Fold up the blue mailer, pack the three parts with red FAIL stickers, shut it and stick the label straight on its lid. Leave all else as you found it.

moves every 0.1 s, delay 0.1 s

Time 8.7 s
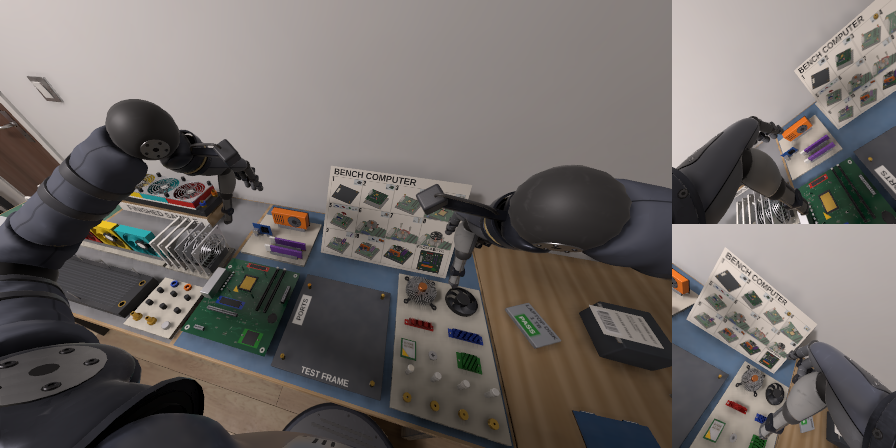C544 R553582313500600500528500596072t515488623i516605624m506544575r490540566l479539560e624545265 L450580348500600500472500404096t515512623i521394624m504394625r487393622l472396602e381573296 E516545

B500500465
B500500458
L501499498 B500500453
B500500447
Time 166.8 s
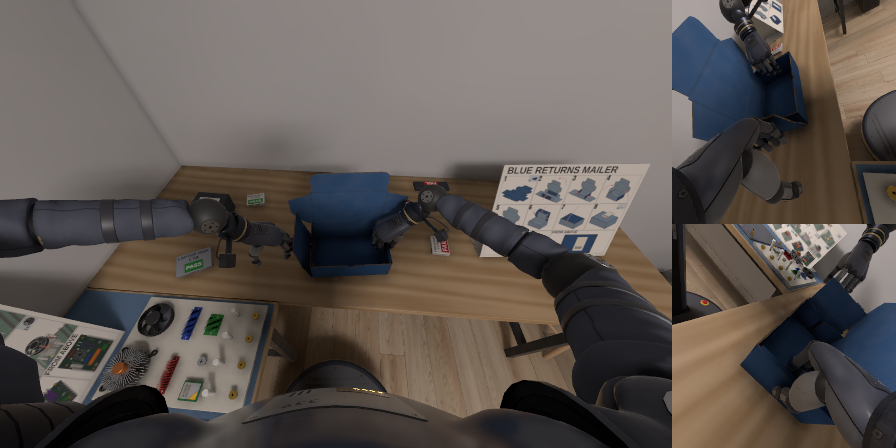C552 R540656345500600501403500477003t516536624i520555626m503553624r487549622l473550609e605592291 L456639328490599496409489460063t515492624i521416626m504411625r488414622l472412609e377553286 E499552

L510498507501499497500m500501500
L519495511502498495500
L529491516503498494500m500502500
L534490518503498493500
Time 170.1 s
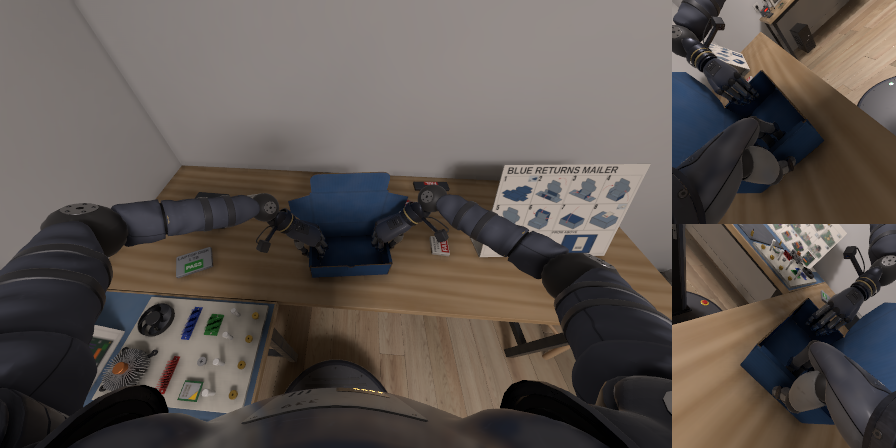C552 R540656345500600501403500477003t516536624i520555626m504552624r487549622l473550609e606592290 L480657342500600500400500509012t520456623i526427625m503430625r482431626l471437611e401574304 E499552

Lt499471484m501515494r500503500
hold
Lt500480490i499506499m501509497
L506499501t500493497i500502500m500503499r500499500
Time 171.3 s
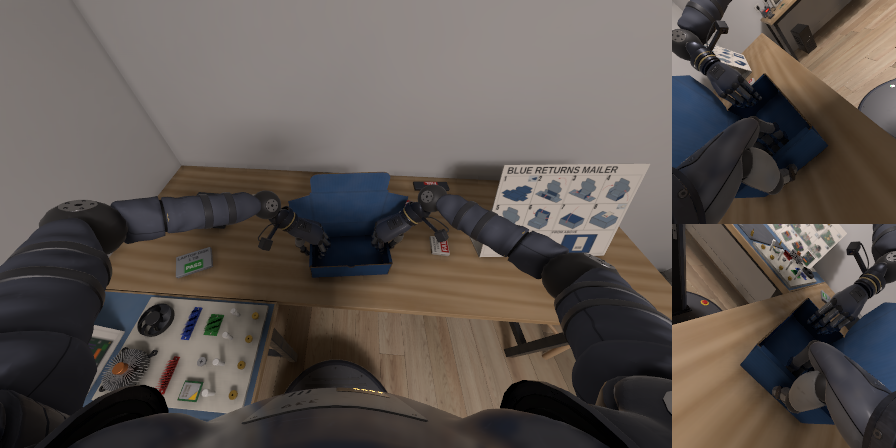C552 R540656345500600501403500477003t516536624i520555626m503553624r487550622l473550609e605592290 L482652342500600500400500508030t516474623i524427625m504430625r485427623l473428610e400572304 E499552

L497473503t499502501r502503499e493482500
L494476502500497500500i499502500
L491481501500493500500
L489490500499491500500
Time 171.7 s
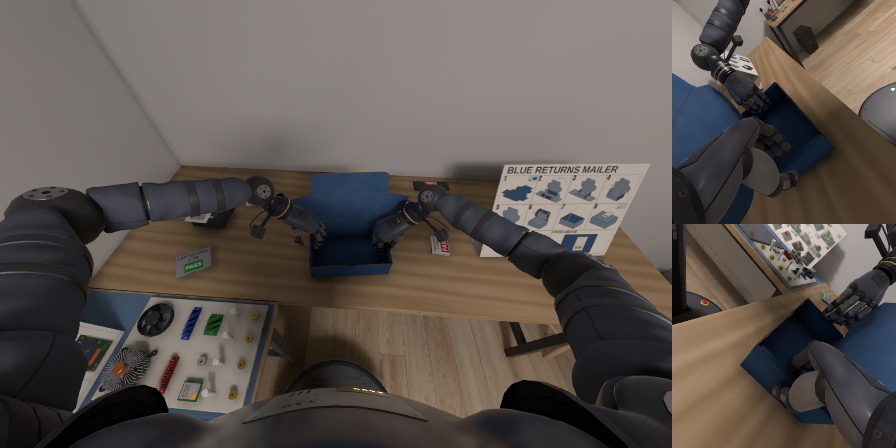C552 R540656345500600501403500477003t516536624i520555626m503553624r487549622l473550609e605592291 L479640343500600500400500502030t515476624i521431626m504431625r487430622l473428609e396565303 E499552

L489498500499491500500
L493507501500494500500
L498515501
L500516501
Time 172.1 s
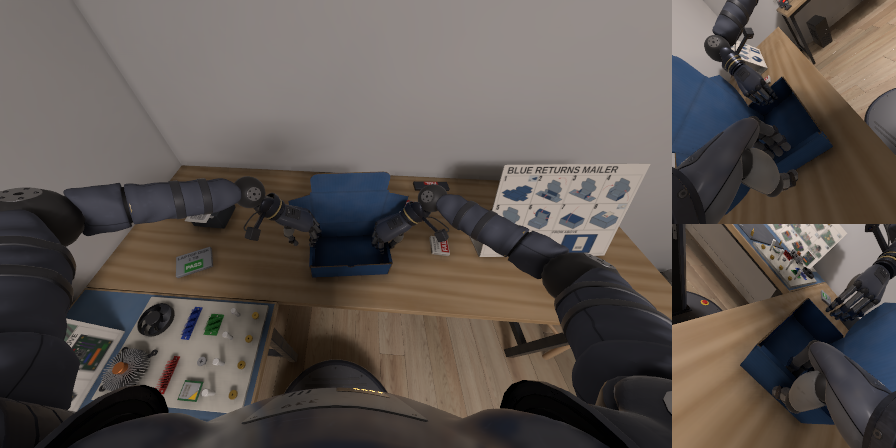C552 R540656345500600501403500477003t516536624i520555626m503553624r487549622l473550609e605592291 L476644342500600500400500495030t515476624i521431625m504431625r487430622l473428609e394565301 E499552

L501511501
L499511501
L498514501
L498517501i499497501
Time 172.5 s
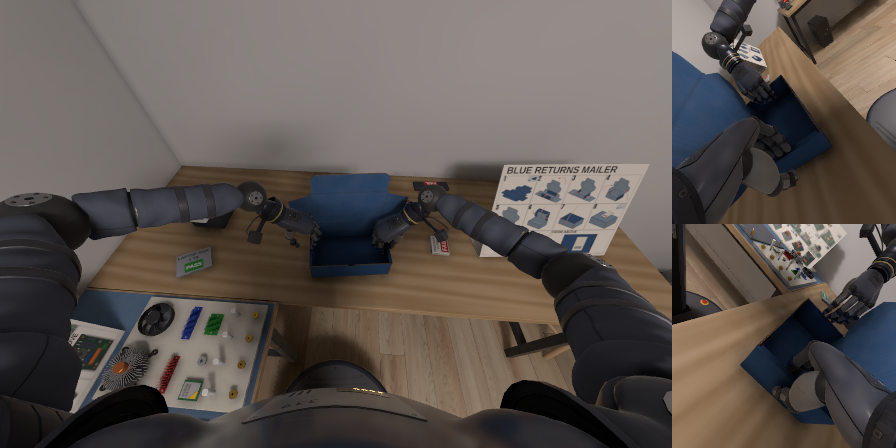C552 R540656346500600501403500477003t516536624i520555626m503553624r487550622l473550609e605593291 L477644343502600501400502495028t515476624i521434624m504432625r487430622l473428609e394567302 E499552

L497519501i499496501m500498501
L496519501i499494502
Li499493502m500496502
Li499492503m500495502
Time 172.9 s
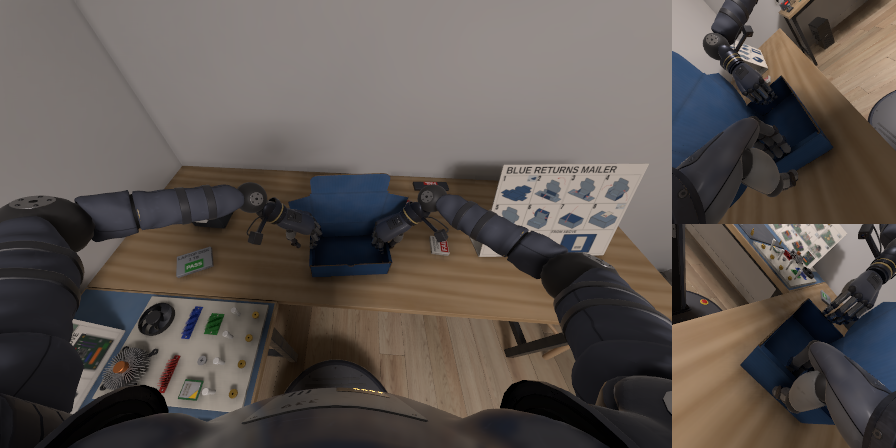C551 R540656346500600502403500477003t516536624i520555626m503553624r487550622l473550609e605593292 L477645343503600501400503495027t515476624i521435624m504433624r487430622l473428609e394568302 E499552

L496518501499500503500i499491503
Li499490503m500494503
Li499489503
Rt503531487i500481492m501493497r501496498 L496517501i499488503m500494503
R501507499t501511497i500493498m500498499r500499499 L496510501i499488503m500493503e503497503
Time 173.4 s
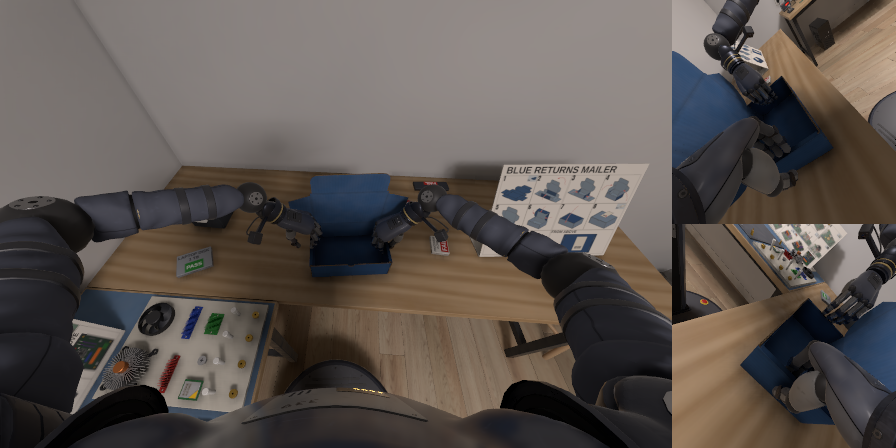C551 R540656346500600502403500477003t516536624i520555626m503553624r487550622l473550609e605593292 L477645343503600500400503495027t515476624i521434624m504432624r487430622l473428609e394568302 E499552

R502505500t500499500i501501500m500501500r500501500l500501500 L496500500i499488503e500490502
R502502500t501498500i503502500m500502500r500502500l500503500 L495487495499499503500i499489502
R502497500t500497500i501503500m500503500r500503500l500504500 L494474487500497502500i500501500
R502485499499501500500t500496500i500504500m500504500r500505500l500505500 L489471474500495501500i501507499m500502499
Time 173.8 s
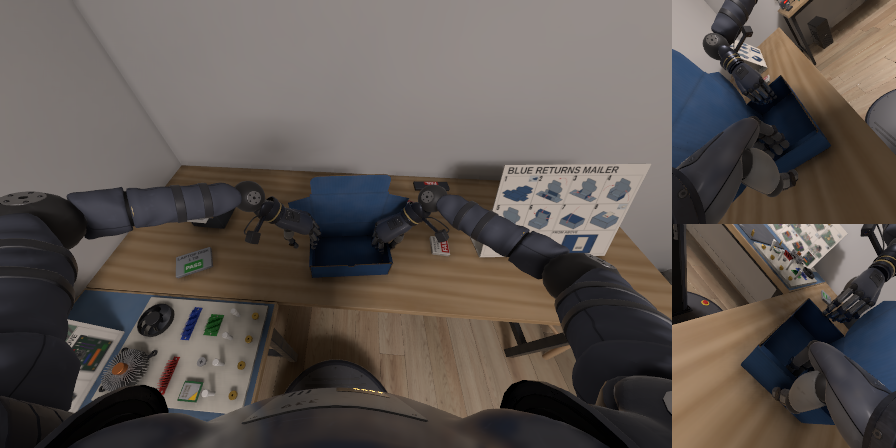C552 R540656344500600500403500477008t516533625i519557626m503555625r487551622l473551609e606592289 L476641340501600499400501494037t515476624i520422627m504426627r487430622l473428609e390562298 E499552

R501473498500502500500t500489499i501513499m500512500r500513500l500516500 L483477462500493500500i501508498m500504498
R502465498500504500500t500483499i501520499m500517500r500523500l500524500e513483499 L480482457500491500500m500504498e470480469
R506461499500507500500t500487500i501516499m501515501r501517500l500521500 L480484457500491500500e472482467
R517463498500512500500m501511500r501511500l500513499 L481485458500491500500m500501500
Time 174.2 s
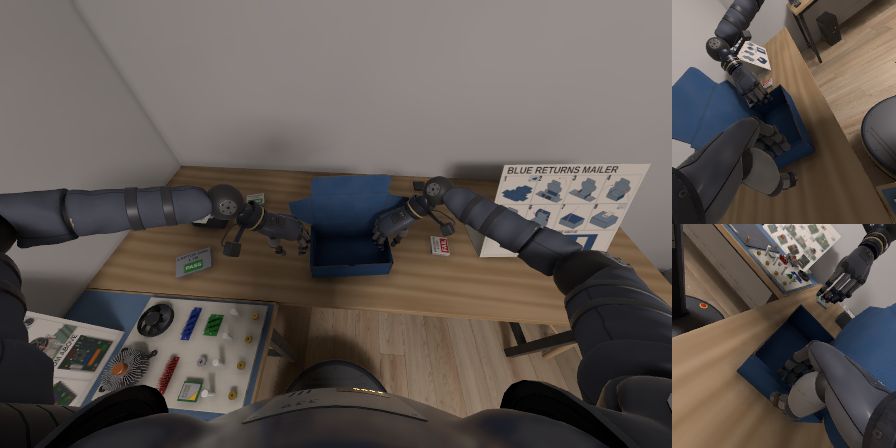C552 R542642344500600500401500483040t516518624i520575626m504571625r487572622l472574610e611586289 L467630323500600500402500482030t515476624i521431625m504430625r487430622l473428609e378554286 E499552

R527468495499516500500m500506500r500506500 L482485458499491500500
R532473493499518500500i501500500m500503500r500504500l500502500 L485486463499493500500
R534478493500519500500 L488490472499495500500
R535481494500519500500 L493495485499497501500
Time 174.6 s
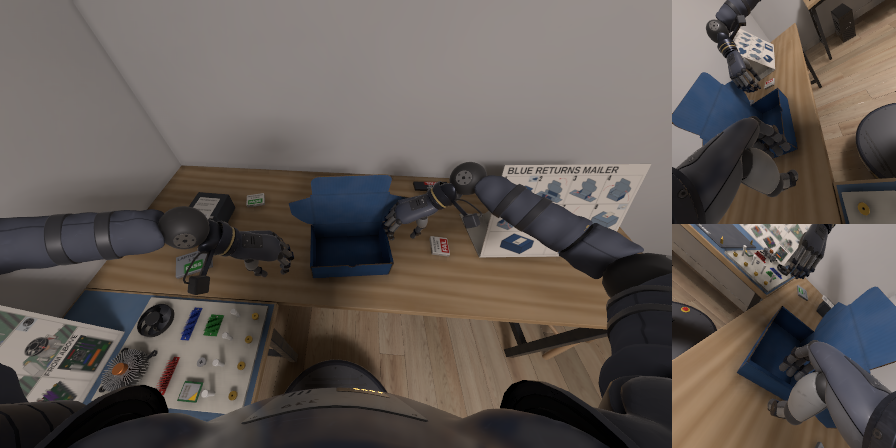C552 R554630342500600500400500508046t515516625i521577625m504577625r488577622l472579609e623579279 L460625308501600500404501471030t515476624i521431625m504430625r487430622l473428609e368552270 E499552

R535481495500519500500
R535481495500519500500 L500501501500500500500
R535481494500519500500 L500501501
R534480493500519500500
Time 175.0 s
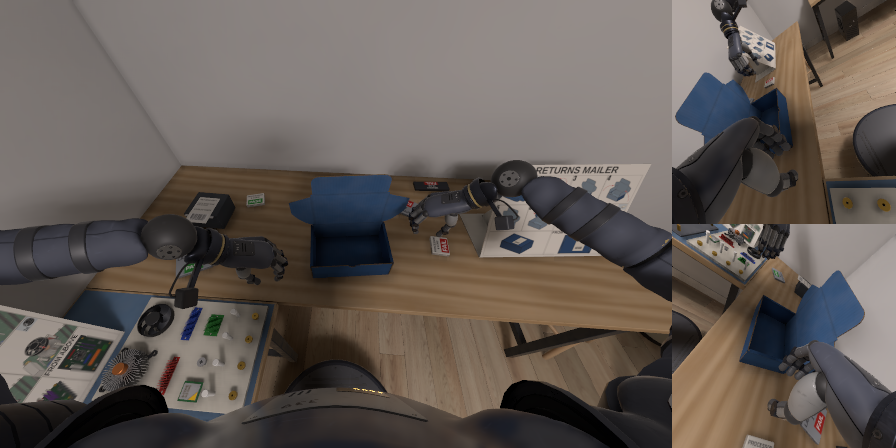C552 R567623339500600500406500533046t515516625i521577625m504577625r488578622l472579609e632570265 L460624306500600500405500470030t515476624i521431625m504430625r487430622l473428609e367552268 E499552

R534480493500519500500
R535480494500518500500
R534481494499518500500
R529484495500516500500
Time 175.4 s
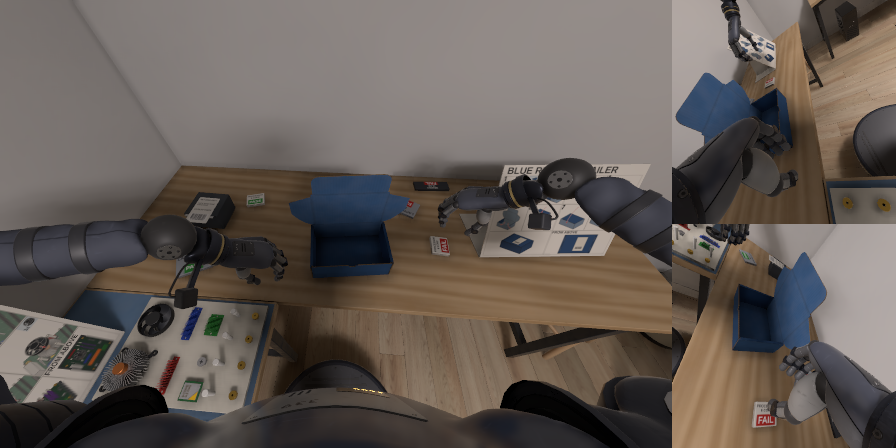C552 R582614337500600500418500557046t515516625i521577625m504577625r488578622l472579609e637560252 L460624306500600500405500470030t515476624i521431625m504430625r487430622l473428609e368552268 E499552

R522488496500512500500
R512493498500507500500
hold
R500500500
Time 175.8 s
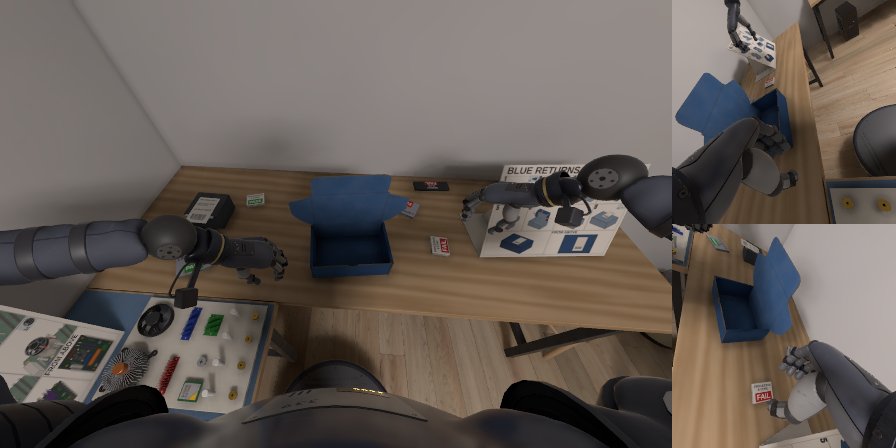C552 R590610335500600500428500570046t515516625i521577625m504577625r488578622l472579609e638556247 L460624306500600500405500470030t515476624i521431625m504430625r487430622l473428609e368552269 E499552

hold
hold
hold
L500500499
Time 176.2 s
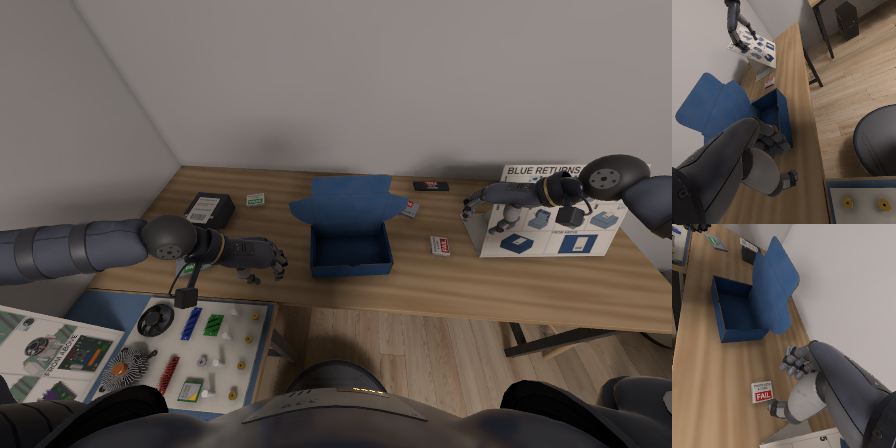C552 R590610335500600500428500569046t515516625i521577625m504577625r488578622l472579609e638556247 L460624306500600500405500470030t515476624i521431625m504430625r487430622l473428609e368552268 E499552

L500499498
hold
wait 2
B500500498
B500500489
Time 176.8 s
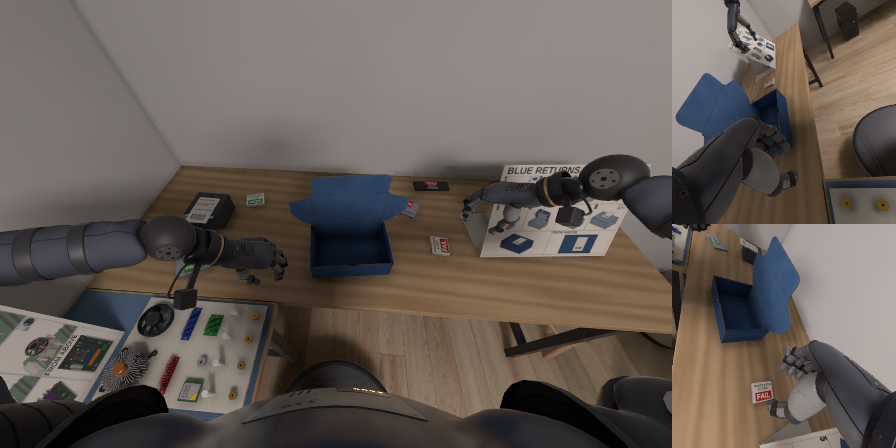C552 R590610335500600500428500569046t515516625i521577625m504577625r488578622l472579609e638556247 L460624306500600500405500470030t515476624i521431625m504430625r487430622l473428609e368552268 E499552

B500500473
R502500499 B500500456
B500500443
B500500434
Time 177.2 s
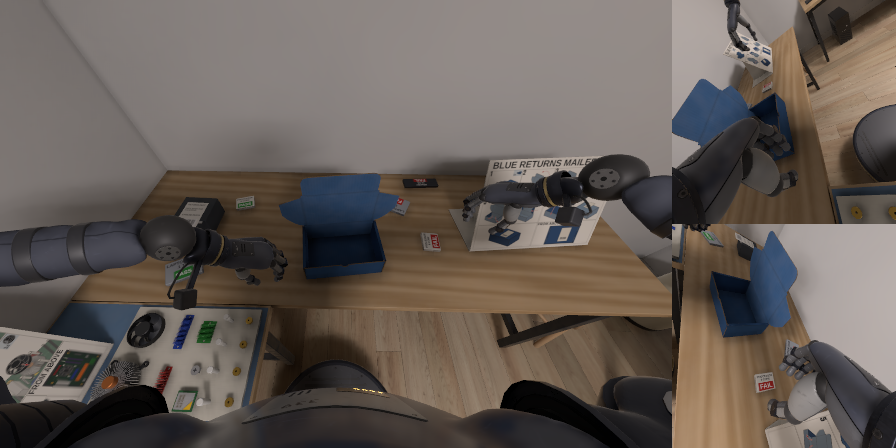C552 R590610335500600500428500569046t515516625i521577625m504577625r488578622l472579609e639556247 L460624306500600500405500470030t515476624i521431625m504430625r487430622l473428609e368552268 E499552

R501500499 L501500500 B500500430
B500500430
B500500435
B500500444
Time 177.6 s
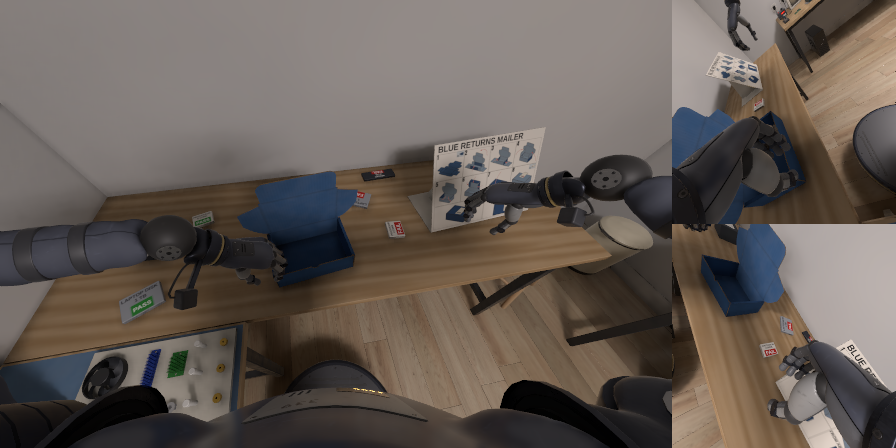C552 R590610335500600500428500569046t515516625i521577625m504577625r488578622l472579609e639556243 L460624306500600500405500470030t515476624i521431625m504430625r487430622l473428609e369552271 E499552

B500500457
R499500501 B500500472
R498500501 B501500488
R497500501 L498500499 B510500498
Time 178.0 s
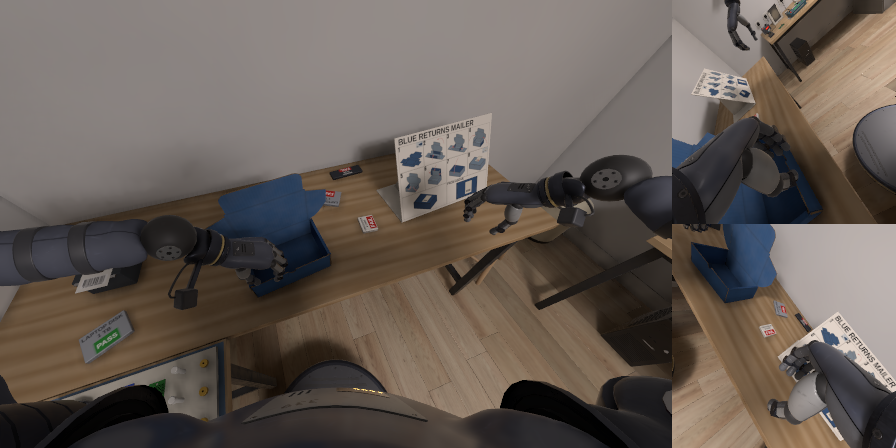C552 R590610335500600500428500569046t515516625i521577625m504577625r488578622l472579609e638556247 L460624306500600500405500470030t515476624i521431625m504430625r487430622l473428609e367552269 E499552

B525500501
B539500501
B546500501
B543500501
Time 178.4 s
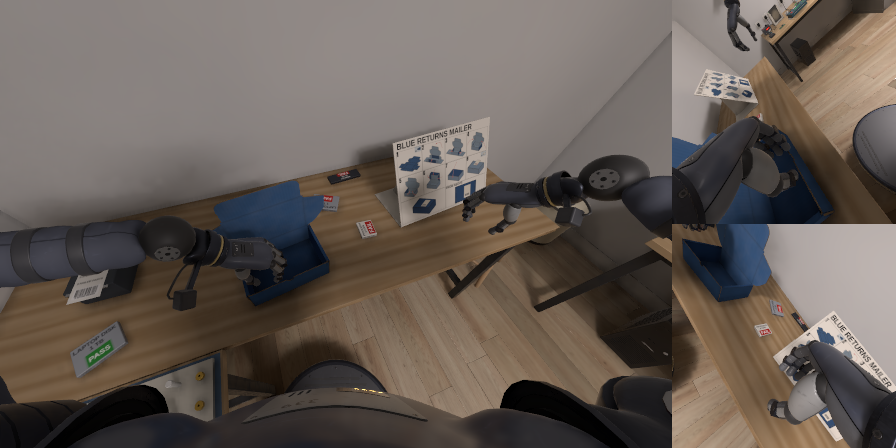C552 R590610335500600500428500569046t516516625i521577625m504577625r488578622l472579609e638556247 L460624306500600500405500470030t515476624i521431625m504430625r487430622l473428609e367552268 E499552

B531500500
B514500501
B502500507
B498500519
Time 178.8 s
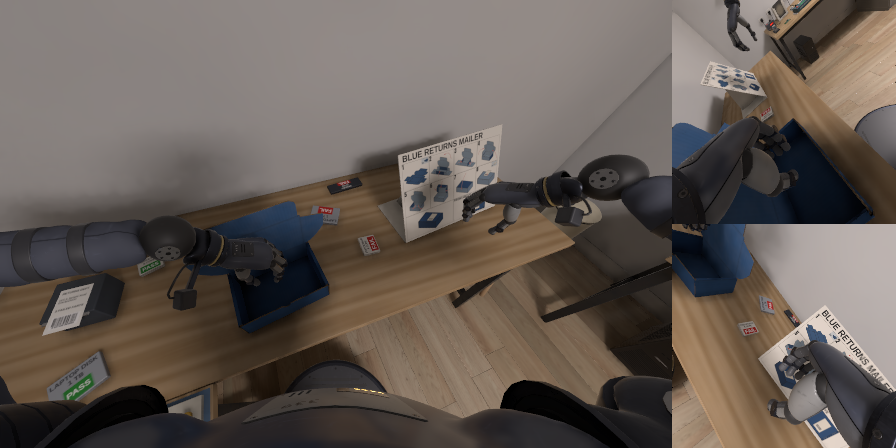C552 R590610335500600499428500569046t516516625i521577625m504577625r488578622l472579609e638556245 L460624305500600499405500470030t515476624i521431625m504430625r487430622l473428609e367552265 E499552

B499500533
R498501504 B500500546
L498502505 B501500557
L498501501 B501500566
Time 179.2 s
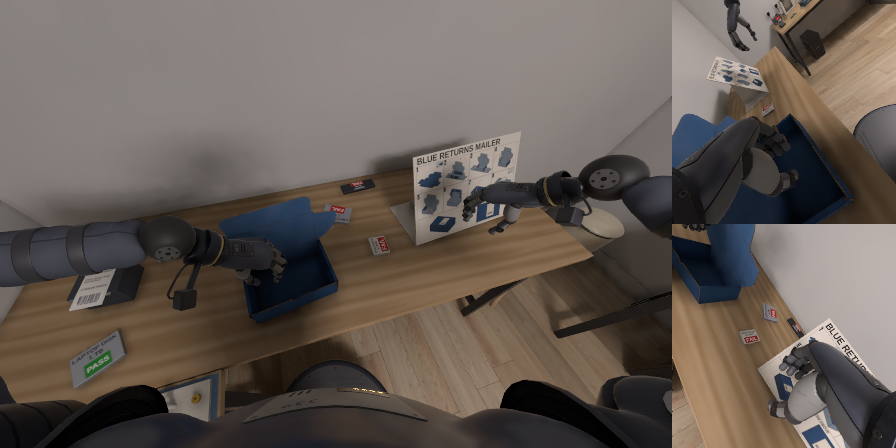C552 R589610335500600500428500569046t516516625i521577625m504577625r488578622l472579609e638556246 L459624305500600500405500470030t515476624i521431625m504430625r487430622l473428609e367552267 E499552

R499498498500499500500 B500500572
B499500576
B500500577
R500501501 B500500575
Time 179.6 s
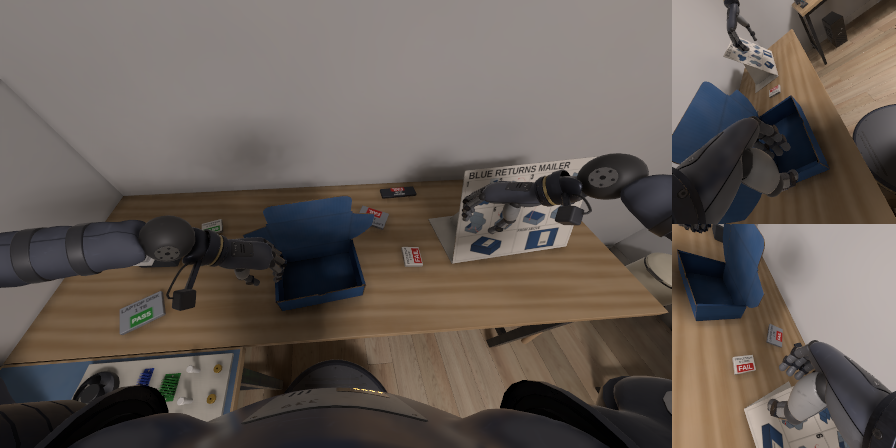C552 R590609336500600500427500569046t516516625i521577625m504577625r488578622l472579609e637557252 L459624306500600500405500470030t515476624i521431625m504430625r487430622l473428609e366552264 E499552

L500500501 B500500570
B500500564
B500500555
B500500544
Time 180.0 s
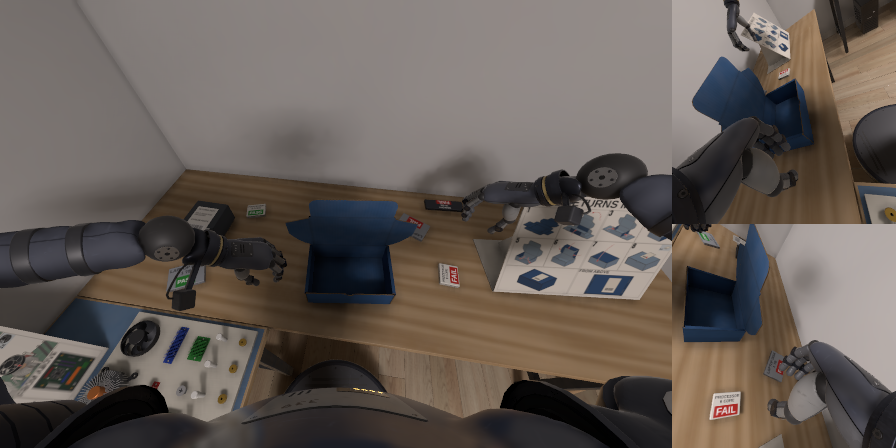C552 R589610336500600500427500569046t516516625i521577625m504577625r488578622l472579609e638557250 L459624306500600500405500470030t515476624i521431625m504430625r487430622l473428609e367552265 E499552

R501500499 L501500500 B500500531
R502500499 B500500517
R503500499500501500500 L502500500
R502500499
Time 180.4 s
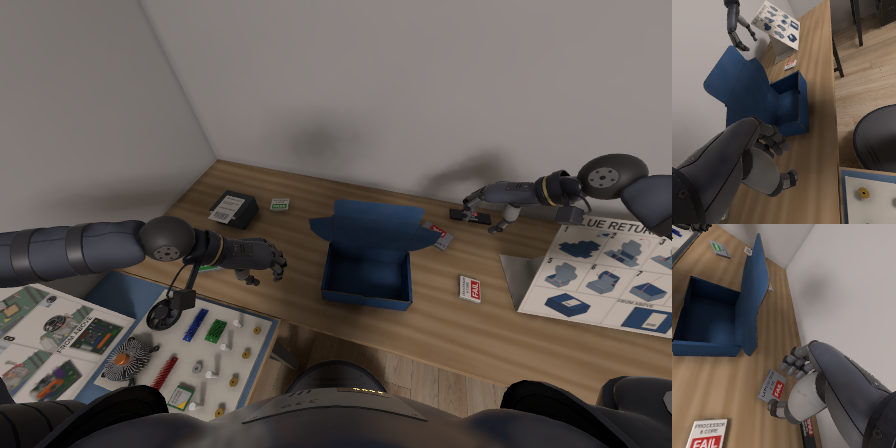C552 R590610335500600500427500569046t516516625i521577625m504577625r488578622l472579609e638556247 L460624306500600500405500470030t515476624i521431625m504430625r487430622l473428609e368552267 E499552

hold
hold
hold
R499510508t499497500i500503500m500503500r500503500l500503500
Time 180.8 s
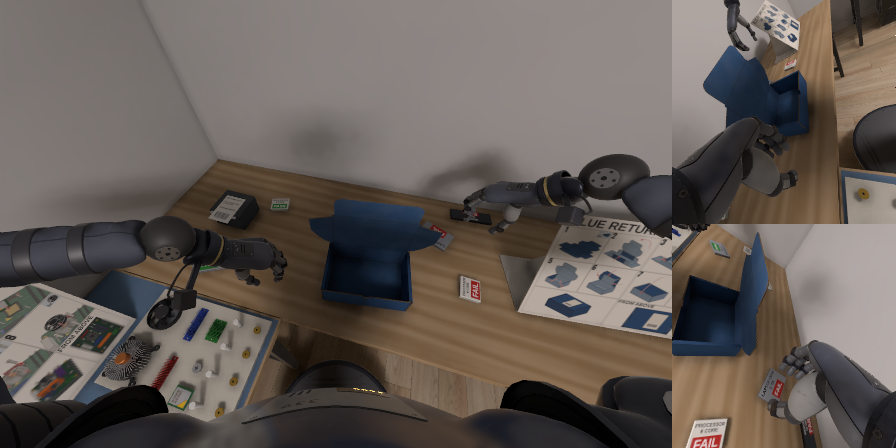C552 R590610335500600500428500569046t516516625i521577625m504577625r488578622l472579609e638556247 L460624306500600500405500470030t515476624i521431625m504430625r487430622l473428609e367552268 E499552

R499521517t499489500i500511500m500512500r500511500l500511499
R499532526t500481500i500519500m500520500r500518500l500518496
R499537532t500476499i500524499m500525500r500525500l500520493
R499540534t500481498i500518498m500519500r500516500l500514494
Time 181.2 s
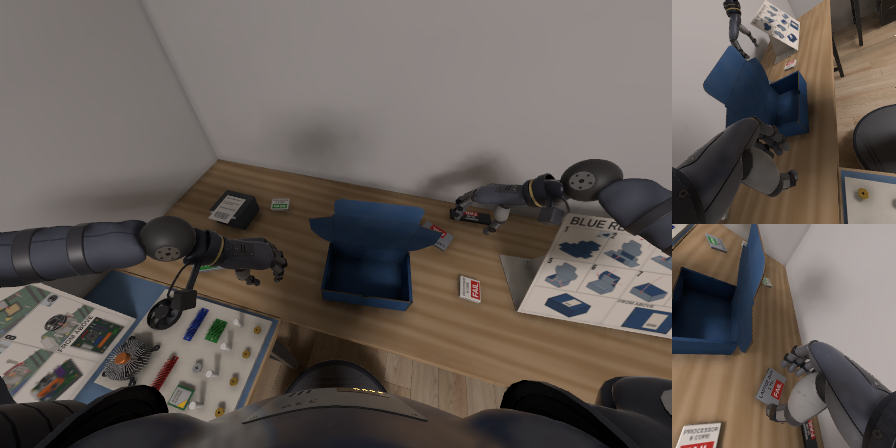C552 R590622345500600499428500569083t515498625i521596626m504596626r488596622l472597606e635565257 L460624306500600500405500470030t515476624i521431625m504430625r487430622l473428609e367552268 E499552

R499540533r500510499
R498540533r500504499
R498539532
R499534527l500501500
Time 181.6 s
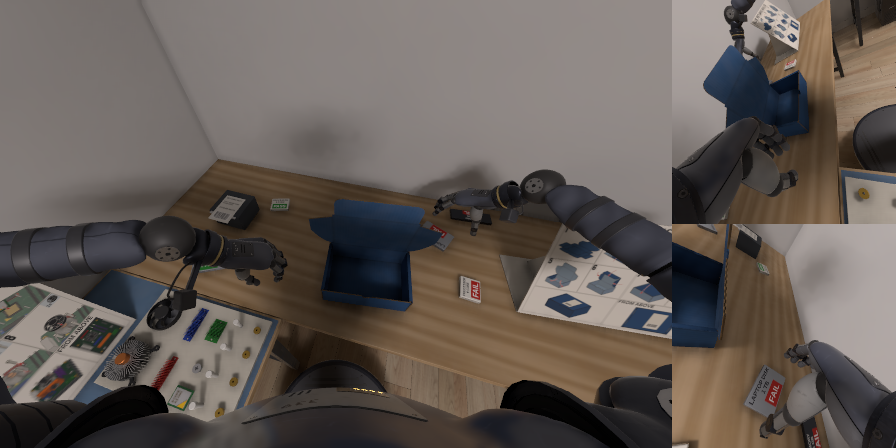C552 R589637358500600499428500569096t515488623i521605624m504606625r487606621l472604602e628578270 L460624306500600500405500470030t515476624i521431625m504430625r487430622l473428609e367552268 E499552

R500526521
R500514512
hold
hold
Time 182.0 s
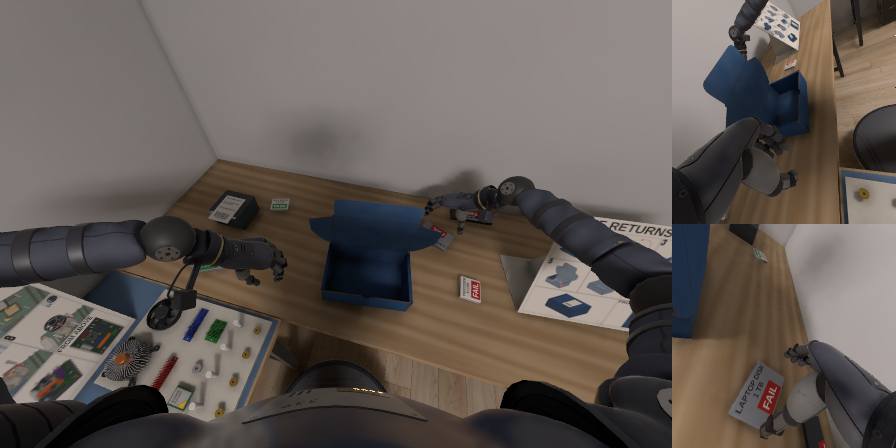C552 R589646365500600499428500569096t515488623i521606624m504606625r487607621l472603603e623582275 L460624305500600500405500470030t515476624i521431625m504430625r487430622l473428609e367552267 E499552

hold
hold
hold
hold
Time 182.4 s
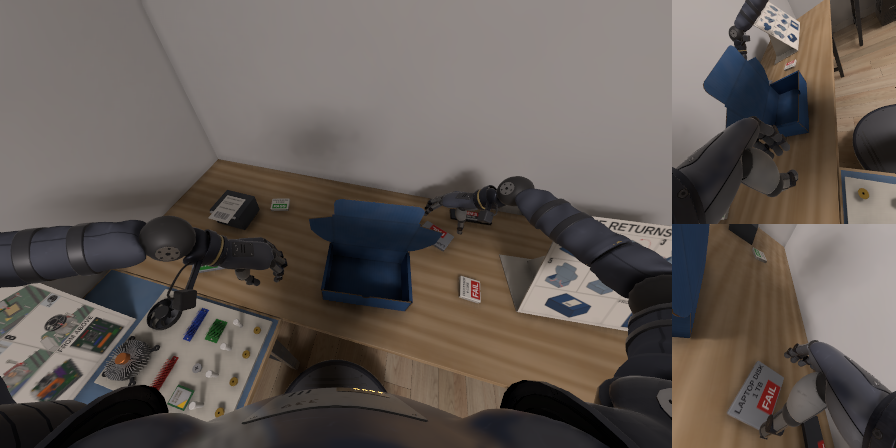C552 R589646365500600500428500569096t515488623i521606624m504606625r487607621l472603603e623582275 L460624306500600500405500470030t515476624i521431625m504430625r487430622l473428609e367552268 E499552

Ri500501500
Rt501494498i500508497m500504498r500502500
Rt500486493i500516491m500512493r500508496l499505497
Rt500480488i499518488m500515490r500514491l499511492
Rt502482487i499515488m500516488r500516489l498518485
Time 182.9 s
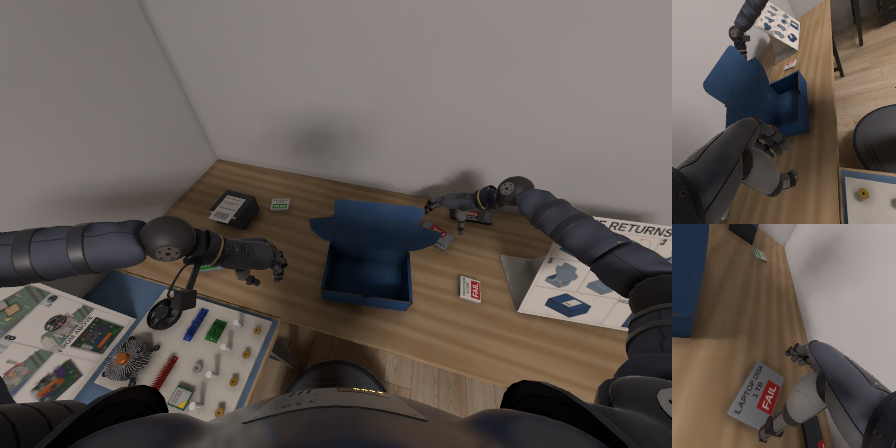C552 R589646365500600500428500569096t515475617i521619617m504617619r487614618l472608600e623582275 L460624306500600500405500470030t515476624i521431625m504430625r487430622l473428609e367552268 E499552

Rt501489489i500510490m500510491r500516488
Rt500495494m500509492
Rr500506494l499505495
Rl499504495
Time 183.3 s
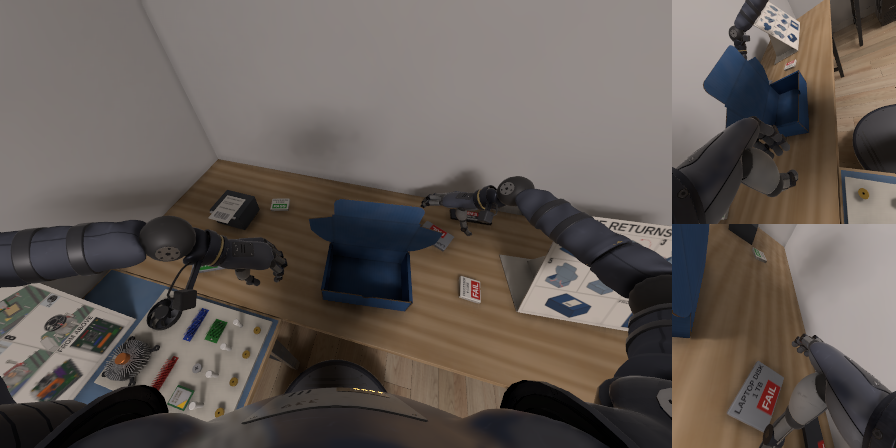C552 R589646365500600500428500569096t516464607i521629607m504629609r487630606l470622587e623582275 L460624306500600500405500470030t515476624i521431625m504430625r487430622l473428609e367552268 E499552

R500504500t500505505i500493506m500492507r500490508l502495505
R500512500t500512509i500489510m500488510r500488510l502495505
R500518500t500512509m500489509l502495505e496505503
R500520500t500506505i500501499m500500499r500497502l500499501e496505503
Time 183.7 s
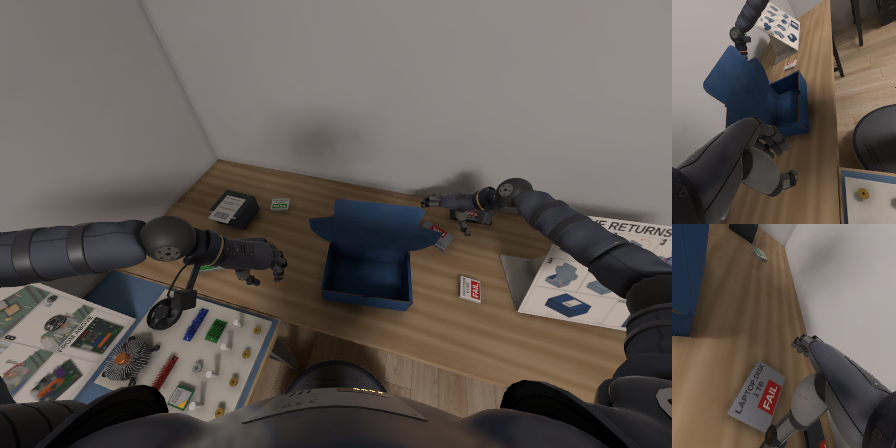C552 R589649365500600500428500569096t515471613i521622614m504621616r487621613l472616593e622584275 L460624306500600500405500470030t515476624i521431625m504430625r487430622l473428609e367552268 E499552

R500519500t500509505i500496501m500498500r500498501l500499501
R499518499500499500500t500497498i500497502m500498502
R500515500t500497498i500497503r500499501
R500514500t500498499i500498502
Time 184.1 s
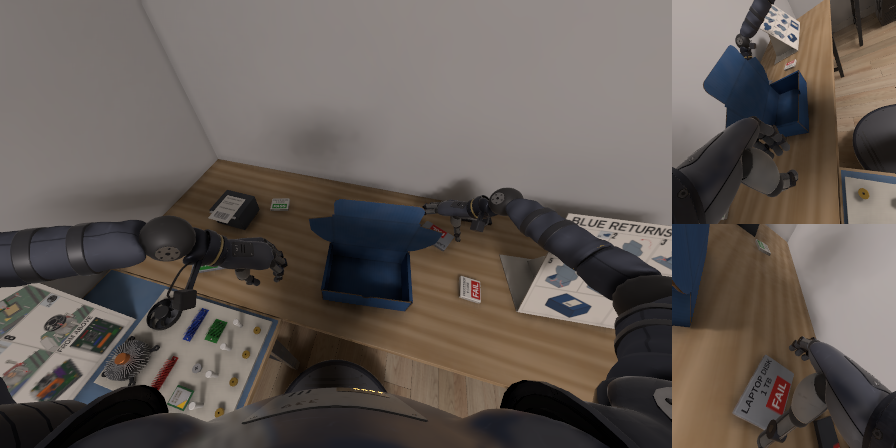C552 R589657365500600500427500569096t515477616i521618616m504618618r487618615l472615595e620587276 L460624306500600500405500470030t515476624i521431625m504430625r487430622l473428609e367552268 E499552

R500513500t500505502i500497501m500498500
R500513500t500519507i500490504m500494501
R500510500t500501501i500501500m500499500
R500506500t500496499i500503500m500502500
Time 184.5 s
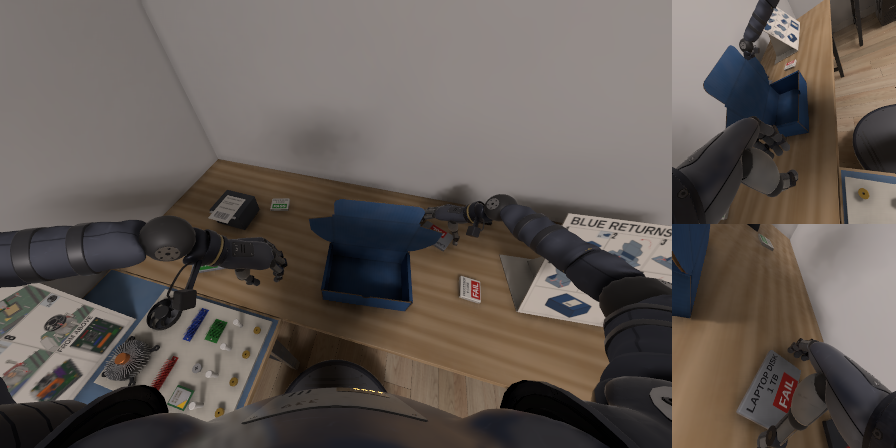C552 R589663365500600500427500569096t515485620i521612619m504614619r487618615l472615595e618589277 L460624306500600500405500470030t515476624i521431625m504430625r487430622l473428609e367552268 E499552

Rt500490496i500505498
Rt500495498
hold
Rt500507505i500491506m500493505r500492505l500493505
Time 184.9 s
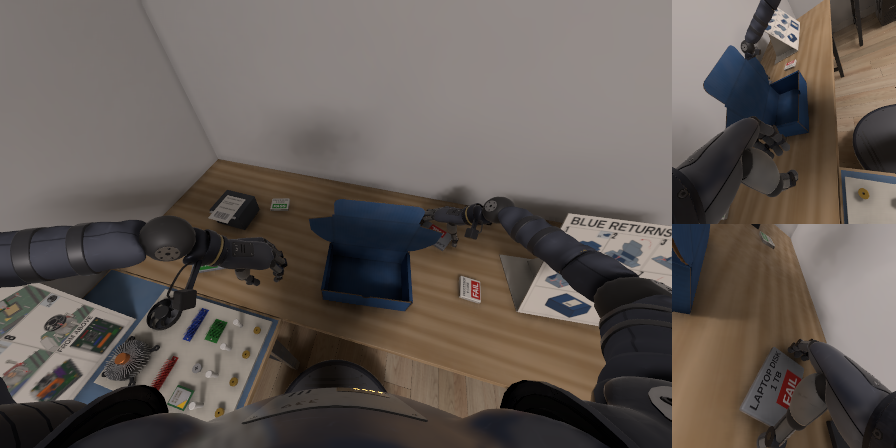C552 R589664365500600500427500569096t515477617i521617617m504617619r487618615l472615595e618590277 L460624306500600500405500470030t515476624i521431625m504430625r487430622l473428609e367552268 E499552

Rt500512506i500489507m500488506r500487507l500489508
Ri500486507m500487506r500487506l500490507
Rt500509503i500492503m500488502r500488502l499494504
Rt500501501i500498501m500501500r500495500
